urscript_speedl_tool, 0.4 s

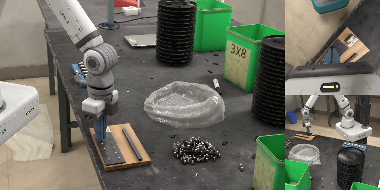R -97 589 1013, -1 100 0, 45 0 89, 5. Camera 1385, 1 42 91, 100 -3 0

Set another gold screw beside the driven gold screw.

speedl(in_tool([0.054, 0.062, -0.097, 0.01, 0.00, -1.05]), a=5)
rq_move(244)
